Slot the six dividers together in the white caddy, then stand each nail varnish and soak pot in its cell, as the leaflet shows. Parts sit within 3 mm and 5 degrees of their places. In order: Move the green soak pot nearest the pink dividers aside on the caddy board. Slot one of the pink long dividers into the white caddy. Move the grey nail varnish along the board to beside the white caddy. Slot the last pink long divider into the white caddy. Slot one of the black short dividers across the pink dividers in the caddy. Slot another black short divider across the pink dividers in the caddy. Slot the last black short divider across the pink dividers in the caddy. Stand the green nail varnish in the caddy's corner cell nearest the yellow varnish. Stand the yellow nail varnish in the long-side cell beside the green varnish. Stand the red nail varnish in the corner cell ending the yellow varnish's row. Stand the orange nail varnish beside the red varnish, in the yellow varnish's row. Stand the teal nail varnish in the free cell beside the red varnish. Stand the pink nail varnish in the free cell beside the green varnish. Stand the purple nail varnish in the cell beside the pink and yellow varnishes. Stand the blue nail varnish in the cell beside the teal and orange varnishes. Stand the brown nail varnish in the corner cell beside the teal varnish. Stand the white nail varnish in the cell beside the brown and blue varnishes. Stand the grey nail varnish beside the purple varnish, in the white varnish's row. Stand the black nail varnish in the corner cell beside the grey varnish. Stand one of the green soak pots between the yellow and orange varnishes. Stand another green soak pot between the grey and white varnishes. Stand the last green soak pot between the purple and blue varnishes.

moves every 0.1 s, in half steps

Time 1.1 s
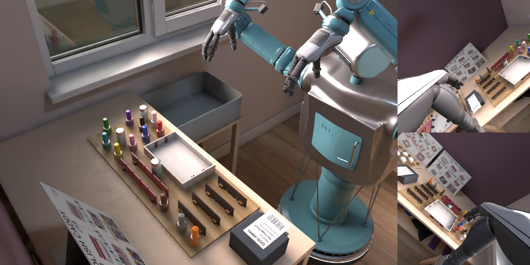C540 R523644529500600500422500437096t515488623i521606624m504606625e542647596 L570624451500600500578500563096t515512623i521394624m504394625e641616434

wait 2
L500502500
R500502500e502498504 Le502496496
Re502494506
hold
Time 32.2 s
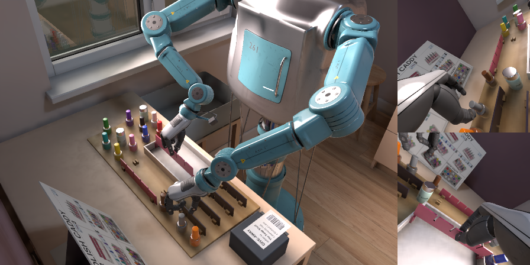C540 R482711478495600497412494452000t516539625i518552626m507545563e468631544 L491703410495600500600505508024t515480624i515426626m506456574e577616410

R498506504
R498506504
R500508502
R500508498
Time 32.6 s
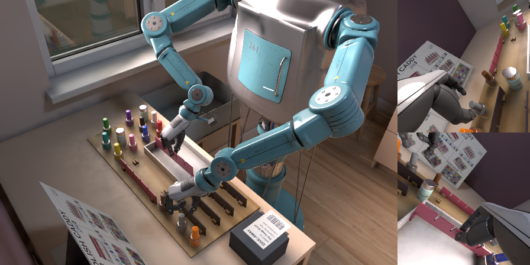C540 R482712478495600497412494452000t516539625i518552626m507545563e468632544 L491703410495600500600505508024t515480624i515426626m506456574e577616410

R502510496
R502510498
R500512500
R500514502
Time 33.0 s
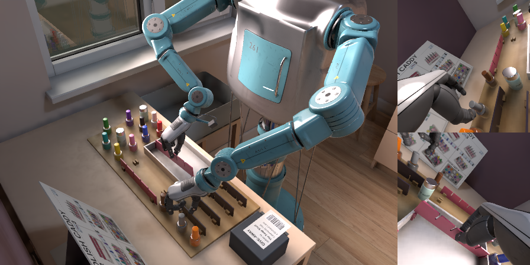C540 R482714478495600497412494452000t516539625i518551626m507545563e469633544 L491703410495600500600505508024t515480624i515426626m506456574e577616410

R500500500
hold
hold
hold
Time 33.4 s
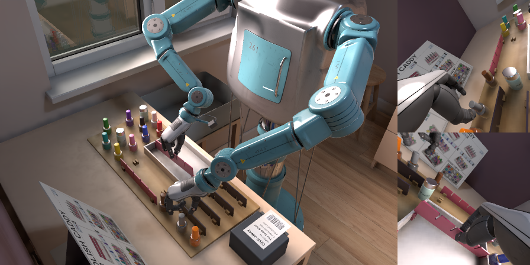C540 R482714478495600497412494452000t516539625i518551626m507545563e469633544 L491704410495600500600505508024t515480624i515426626m506456574e577616410

hold
hold
R500498502
R502486502
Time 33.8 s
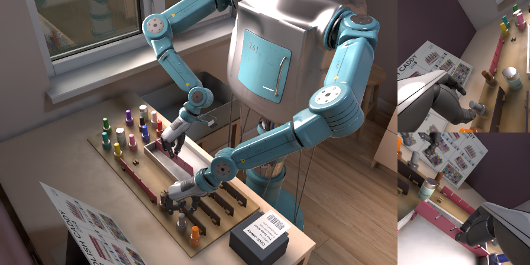C540 R482714478495600497412494452000t516539625i518551626m507545563e469633544 L491703410495600500600505508024t515480624i515426626m506456574e577616410

R500472500500502502500
R500468500502500504500
R500472500506500506500
R504486500510500510500
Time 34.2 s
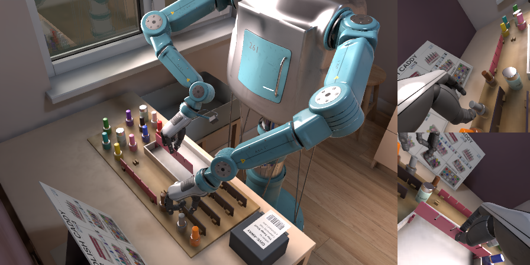C540 R482708478492600499412493453000t516539625i518551626m507545563e468630544 L491703410495600500600505508024t515480624i515426626m506456574e577616410

R504502500513500513500
R502508500511500512500
R502506500506500506500
hold
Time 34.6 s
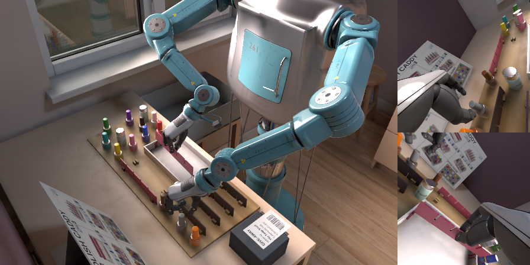C540 R482709478485599506413490452000t516539625i518551626m507545563e470631539 L491703410495600500600505508024t515480624i515426626m506456574e577616410

hold
hold
R500502500498498498500e498494500
R498504498494496494500
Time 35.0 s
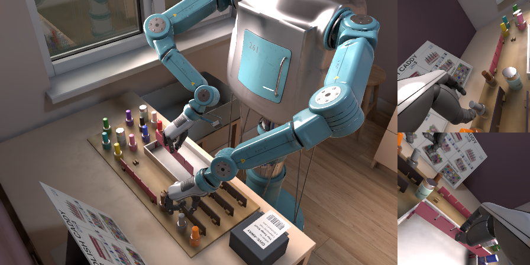C540 R482709478486599506413490451000t516539625i518551626m507545563e470631539 L491703410495600500600505508024t515480624i515426626m506456574e577616410

R498506498494496492500
R500510500
R500510500
R498508502
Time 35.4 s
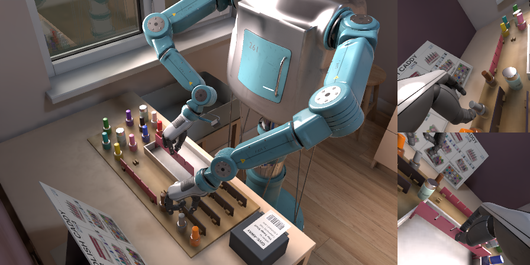C540 R482711478489599503414492450000t516539625i518551626m507545563e469631541 L491703410495600500600505508024t515480624i515426626m506456574e577616410

R498506502500502500500
R496506504
R498506502
R500508500
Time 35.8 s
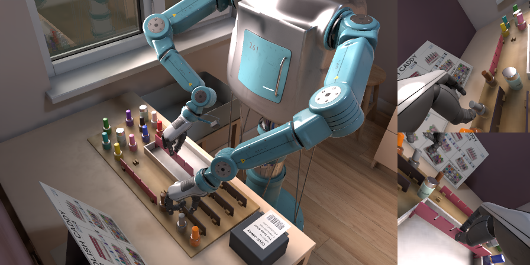C540 R482712478489599503413492451000t516539625i518551626m507545563e470632541 L491703410495600500600505508024t515480624i515426626m506456574e577616410

R500512500
R500512500
R500512500
R500512500
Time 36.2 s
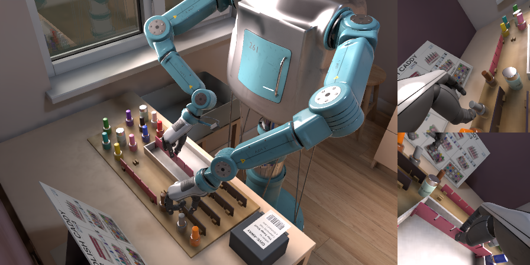C540 R482714478489599503413492451000t516539625i518551626m507545563e470634541 L491703410495600500600505508024t515480624i515426626m506456574e577616410

R500512502
R500512502
R498512502
R500510500
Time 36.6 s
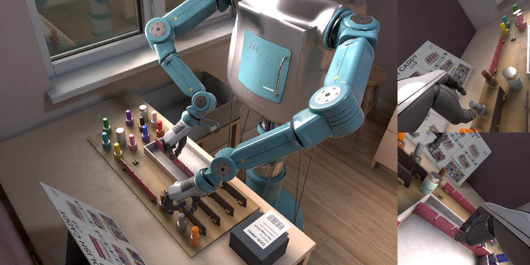C540 R482717478489599503413492451000t516539625i518551626m507545563e471635541 L491703410495600500600505508024t515480624i515426626m506456574e577616410

R500506500
hold
hold
Rt502508497i500494498 L500518500t500497500i500504500
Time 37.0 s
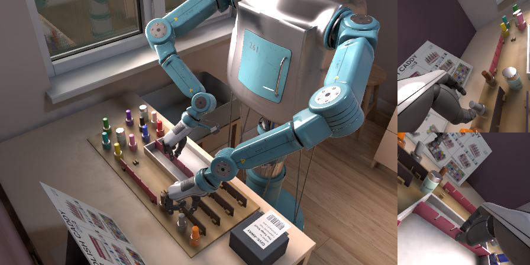C540 R482717478489599503413492451000t516539625i518551626m507545563e471636541 L491704410495600500600505508024t515480624i515426626m506456574e577616410

R500500500t501502499i500498499 L500534500t500496500i500506500
Rt500499500i500501500 L500534500t500496500
Rt500499500i500501500 L500522500t500496500i500506500
Rt500499500i500503501 L500512500t500497500i500506500
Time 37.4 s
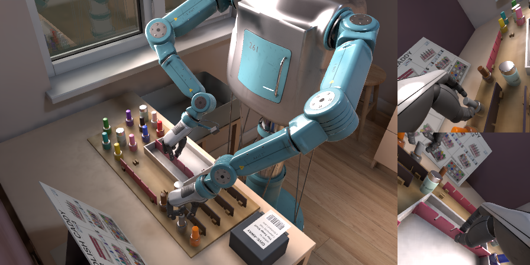C540 R482717478489599503413492451000t516536625i517551626m507545563e471636541 L491710410495600500600505508016t515475624i515433626m506456574e576620411

R502496502t501498500i500505501 Lt500497500i500506500
R502480502t500495499i499510500m500499502e494484496 Lt500496500i500506500
R498460500t500493500i498514499m500498506 Li500506500
R494430498t499495499i497513499m500498507 Lt500496500i501506500
